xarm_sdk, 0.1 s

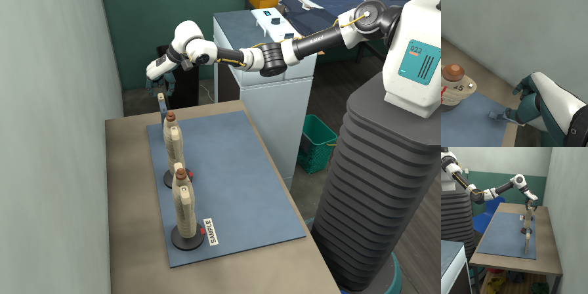R 495 -617 294, -7 -10 -99, 82 -58 0, 21, tips 15 22 124, 15 72 125, 6 43 74, -10 40 66, -21 39 60. Base. Camera 1062 233 979, -52 -52 -68, -71 70 0
arm.set_servo_cartesian([495.4, -616.8, 294.2, -180.0, 7.1, 54.8])
arm.set_gripper_position(184)
arm.move_thumb(15.2, 21.9, 124.3)
arm.move_index(15.2, 72.2, 125.1)
arm.move_middle(6.3, 43.1, 74.1)
arm.move_ring(-10.0, 40.1, 65.8)
arm.move_little(-21.5, 38.7, 59.8)
base.move(0.0, 0.0, 0.0)

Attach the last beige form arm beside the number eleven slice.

arm.set_servo_cartesian([471.7, -663.2, 271.0, -180.3, 4.6, 56.3])
arm.set_gripper_position(182)
arm.move_thumb(15.3, 22.0, 124.3)
arm.move_index(15.1, 71.9, 125.1)
arm.move_middle(6.2, 43.2, 74.3)
arm.move_little(-21.2, 38.7, 59.8)
